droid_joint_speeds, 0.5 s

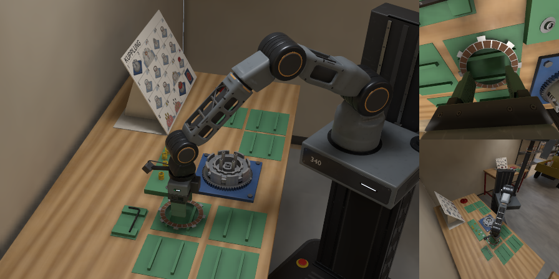R joints 26 56 80 0 45 34, 540 -238 45, -1 1 -100, -87 -50 1, 60. Torso joints 591. Base. Camera 1421 600 1088, -63 -54 -56, -67 74 4

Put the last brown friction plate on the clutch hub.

[0.00, 0.01, 0.00, 0.00, 0.00, 0.00, 0.37, 0.000, 0.000, 0.000, 0.000]
